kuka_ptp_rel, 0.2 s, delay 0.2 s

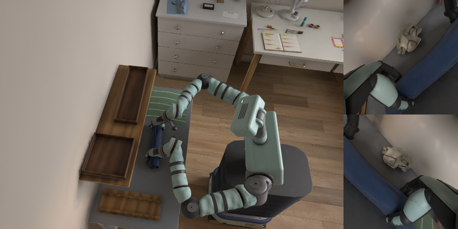R joints 97 56 -63 102 84 -93 94, 646 -107 834, 2 3 -100, 100 6 2, 36, tips 12 8 104, 17 56 105, 4 58 106. L joints 98 47 -61 101 85 -109 110, 636 69 833, 2 -1 -100, -100 -7 -2, 38, tips 11 -12 104, 17 -63 106, 3 -62 106. Torso joints 85. Base. Camera 523 629 2111, 3 -55 -83, -99 -12 4

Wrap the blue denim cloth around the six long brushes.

R: PTP_REL {A1 2.01, A2 0.97, A3 0.47, A4 1.14, A5 3.03, A6 -2.12, A7 1.06}
R: GRIP(21.2)
L: PTP_REL {A1 2.13, A2 0.88, A3 0.31, A4 1.25, A5 3.43, A6 -2.28, A7 1.68}
L: GRIP(23.4)
